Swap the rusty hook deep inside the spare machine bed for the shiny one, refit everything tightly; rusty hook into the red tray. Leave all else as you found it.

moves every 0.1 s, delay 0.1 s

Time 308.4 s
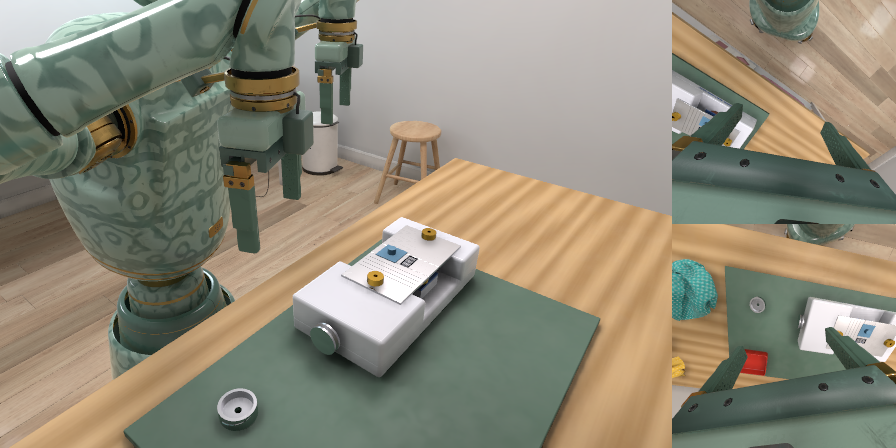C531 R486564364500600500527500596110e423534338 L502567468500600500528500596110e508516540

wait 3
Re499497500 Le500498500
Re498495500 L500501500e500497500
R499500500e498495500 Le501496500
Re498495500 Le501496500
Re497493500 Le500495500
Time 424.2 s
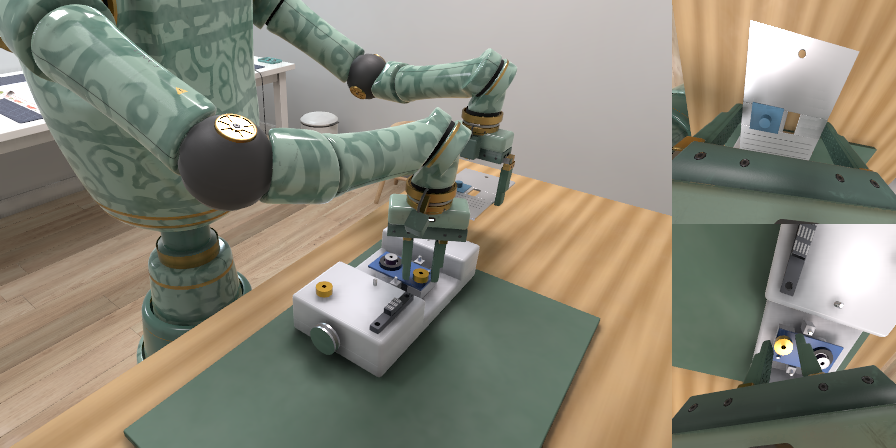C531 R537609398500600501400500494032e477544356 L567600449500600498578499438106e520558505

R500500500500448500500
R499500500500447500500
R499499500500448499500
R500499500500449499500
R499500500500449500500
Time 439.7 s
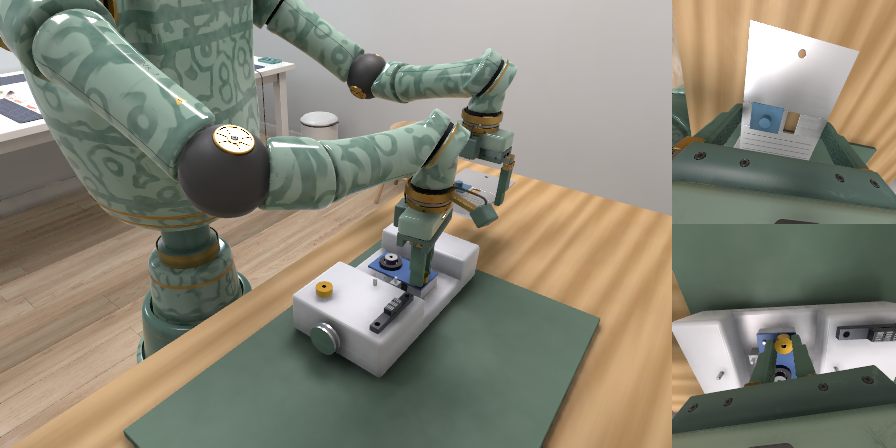C531 R537609398500600501436501423022e477547358 L567600450500600498578499438106e520558505

R499499499500555500500
R499499499500555500500
R499499498500555500500
R499499498500555500500
R499499498500555500500
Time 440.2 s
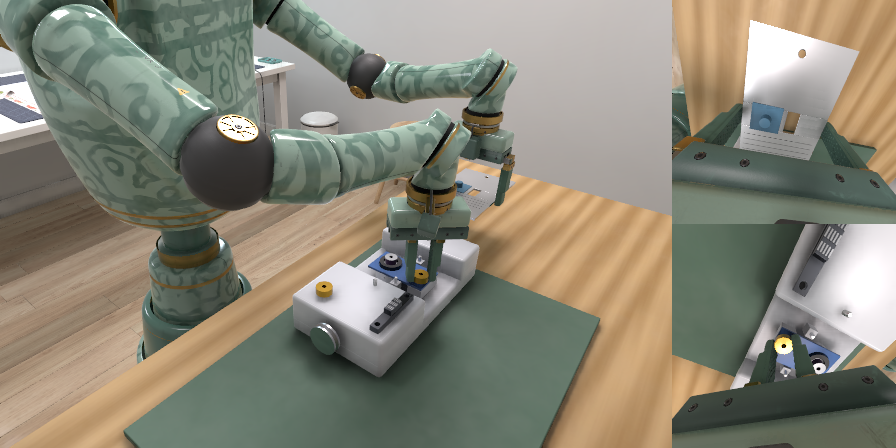C531 R537609398500600501401500517022e477544357 L567600450500600498578499438106e520558505

R499499498500554500500
R498499498500555500500
R498500498500555500500
R498500499500555500500
R498500499500554500500
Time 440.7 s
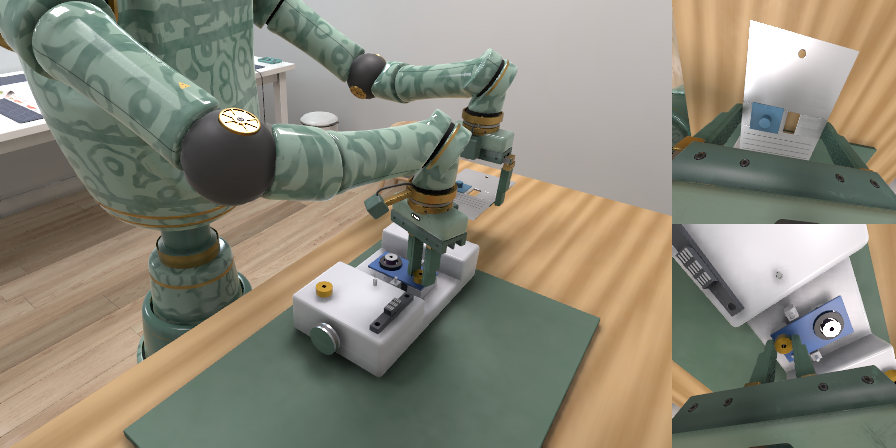C531 R537609398501600501463499593022e478542356 L567600449500600498578499438106e520557505

R498500499500554501500
R498500499500554501500
R498500499500555500500
R498500499500555500500
R498500500500548500500
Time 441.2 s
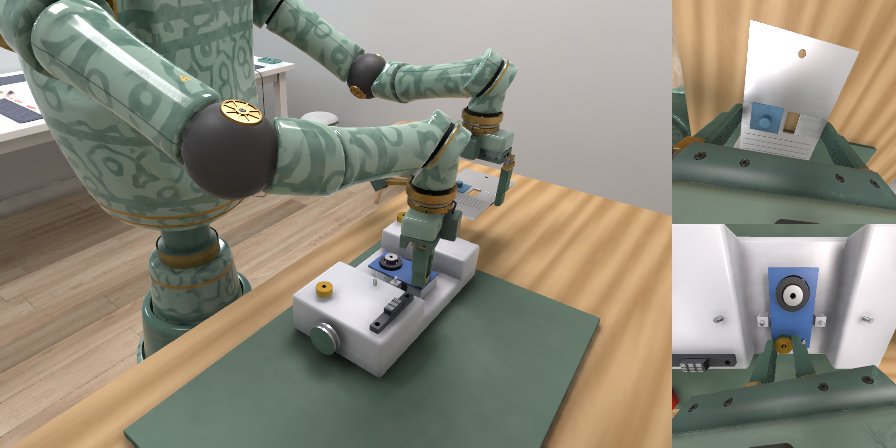C531 R537609398501600501560499580022e479540356 L567600449500600498578499437106e520558505

R498500500500535500500
R498500500500523500500
R498500500500519501500
R498500500500513501500
R498500500500507500500
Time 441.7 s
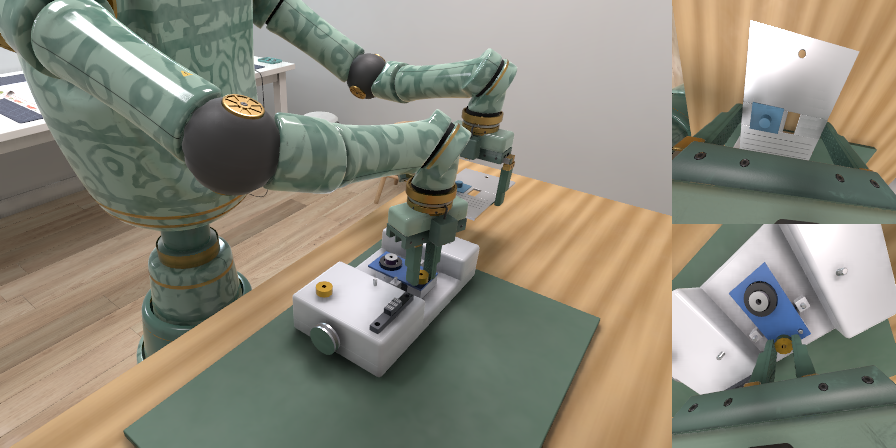C531 R537609398500600500588500548022e479540356 L567600449500600498578499438106e520558505

hold
hold
R499500500500501500510
hold
hold
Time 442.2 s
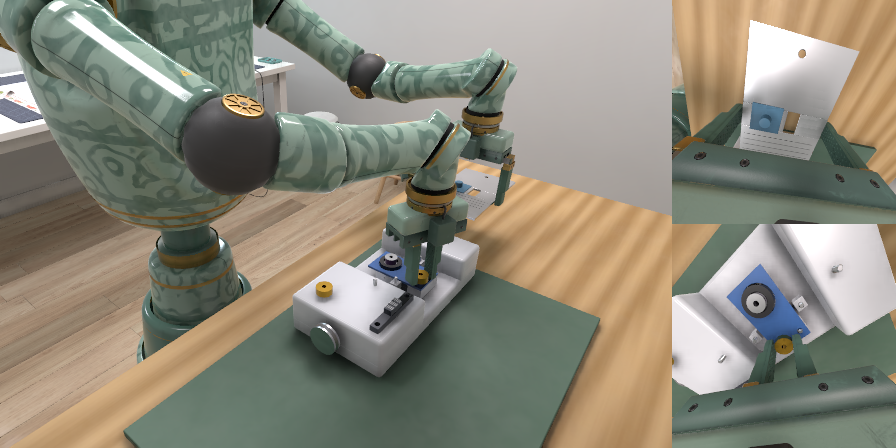C531 R537610398500600501589499545032e479540356 L567600449500600498578499437106e520558505

R499499500
R499497500
R499488500
R499478499500499500510
R498476496500494500500
R495480491500487500500
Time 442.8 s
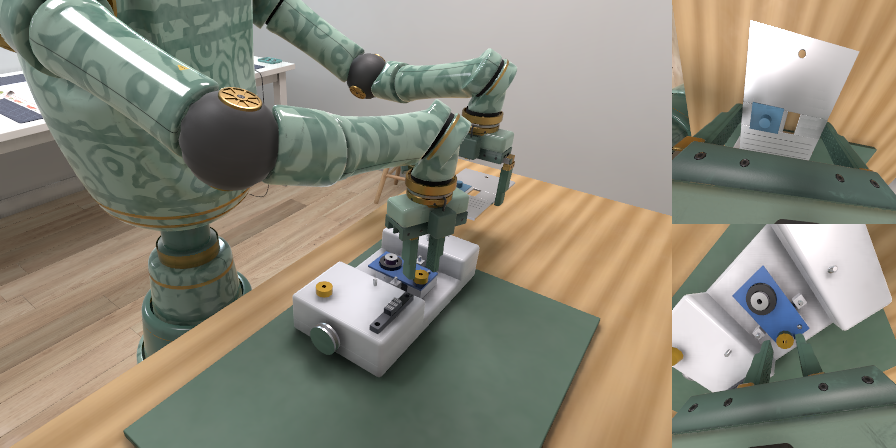C531 R537603397501600500589499546042e479535353 L567600449500600498578499438106e520557505

R488487479500480501500
R481492468500475501500
R477494460500477500500
R476494459500483500500
R480496467
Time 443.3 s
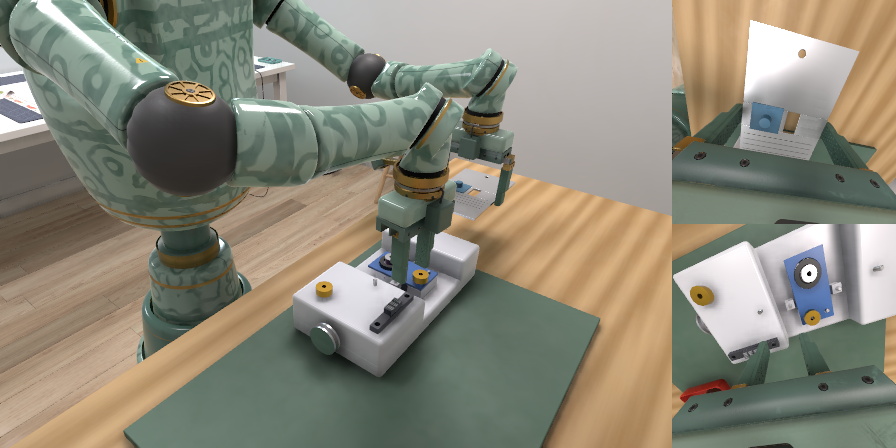C531 R528598382501600501566499575042e467533339 L567600449500600498578499437106e520558505

R486498477500498501500
R494498489
R498499497
R499499500500500500500
hold
